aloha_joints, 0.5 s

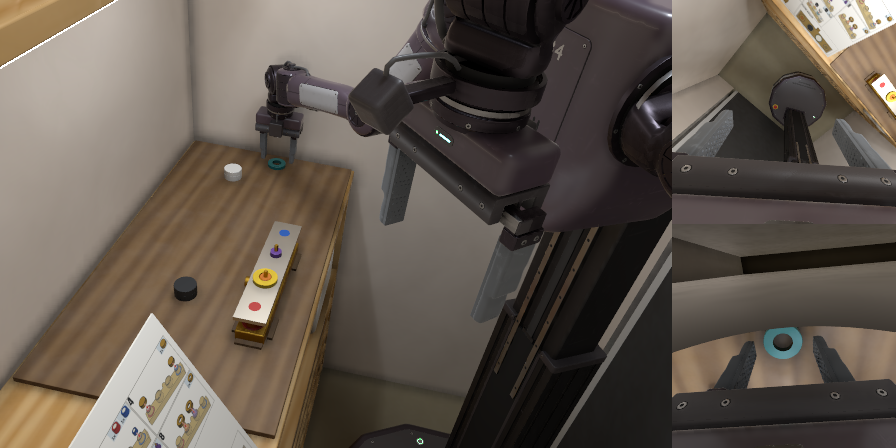R joints 12 25 70 51 15 -79 31, 226 -707 43, 0 0 -100, -88 47 0, 62. L joints 166 48 -132 126 -83 48 164, 354 229 532, 0 0 -100, 19 -98 0, 110. Torso joints 936. Base. Camera 564 512 809, -31 -73 -61, -94 31 11
[2.897, 0.829, -2.306, 2.195, -1.444, 0.840, 2.860, 1.00, 0.210, 0.443, 1.225, 0.898, 0.266, -1.373, 0.538, 0.57, 0.936, 0.000, 0.000, 0.000]

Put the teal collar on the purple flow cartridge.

[2.897, 0.830, -2.306, 2.195, -1.444, 0.840, 2.860, 1.00, 0.224, 0.463, 1.232, 0.819, 0.253, -1.320, 0.543, 0.38, 0.936, 0.000, 0.000, 0.000]
